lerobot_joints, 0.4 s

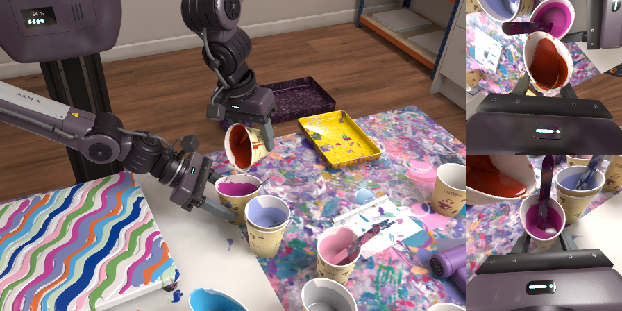R joints 81 0 -117 74 -4 -14 -83, 550 251 36, 42 74 -53, 87 -50 0, 57. L joints 119 46 -124 102 -84 5 -92, 495 318 134, 6 26 -96, -78 -59 -21, 55. Torso joints 618. Camera 1119 35 669, -72 27 -64, 35 94 0
{"right_j1.pos": 81.2, "right_j2.pos": -0.4, "right_j3.pos": -116.9, "right_j4.pos": 73.6, "right_j5.pos": -4.2, "right_j6.pos": -14.0, "right_j7.pos": -82.6, "right_grip.pos": 52, "left_j1.pos": 119.4, "left_j2.pos": 46.4, "left_j3.pos": -123.9, "left_j4.pos": 101.9, "left_j5.pos": -83.9, "left_j6.pos": 4.5, "left_j7.pos": -91.5, "left_grip.pos": 50, "t1.pos": 618.0}

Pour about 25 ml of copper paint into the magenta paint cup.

{"right_j1.pos": 81.3, "right_j2.pos": -0.5, "right_j3.pos": -116.8, "right_j4.pos": 73.6, "right_j5.pos": -4.4, "right_j6.pos": -14.1, "right_j7.pos": -82.5, "right_grip.pos": 48, "left_j1.pos": 121.5, "left_j2.pos": 44.2, "left_j3.pos": -126.9, "left_j4.pos": 101.7, "left_j5.pos": -83.2, "left_j6.pos": 6.2, "left_j7.pos": -90.9, "left_grip.pos": 46, "t1.pos": 617.4}
